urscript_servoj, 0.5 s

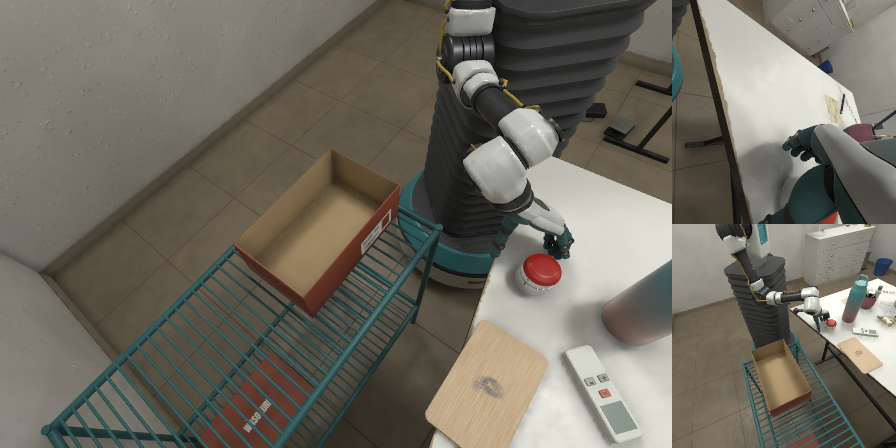R joints 15 5 93 39 -88 -92, 481 -173 86, 33 -6 -94, 1 100 -6, 88, tips 15 -5 125, 21 98 126, 4 98 125, -12 99 121, -28 99 105. Torso joints 395. Camera 774 -502 728, -54 -2 -84, 11 99 -10
servoj([0.2532, 0.0894, 1.6196, 0.6767, -1.5373, -1.5992])
rq_move(20)
set_thumb([0.015, -0.005, 0.125])
set_index([0.021, 0.098, 0.126])
set_middle([0.004, 0.098, 0.125])
set_ring([-0.012, 0.099, 0.121])
set_little([-0.028, 0.099, 0.105])
set_torso([0.395])

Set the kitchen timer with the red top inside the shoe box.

servoj([0.3109, 0.0813, 1.5402, 0.6694, -1.5234, -1.6166])
set_index([0.021, 0.099, 0.126])
set_middle([0.004, 0.099, 0.125])
set_little([-0.028, 0.100, 0.105])
